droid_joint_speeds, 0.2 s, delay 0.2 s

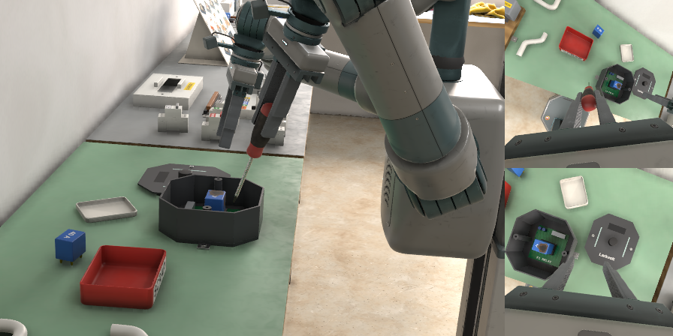R joints 84 54 -56 136 -83 108 69, 461 -257 981, 22 5 -97, 19 -98 -1, 71. L joints 153 37 -102 138 -54 67 127, 353 98 1124, 31 -15 -94, 49 -82 29, 28. Torso joints 590. Base. Camera 277 1380 1512, 7 -94 -34, -99 -9 5

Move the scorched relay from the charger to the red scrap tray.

[0.32, -0.50, -0.59, -0.32, 0.20, -0.31, 0.52, 0.45, 0.00, 0.00, 0.00, -0.01, 0.00, 0.00, -0.01, 1.00, -0.002, 0.000, 0.000, 0.00]
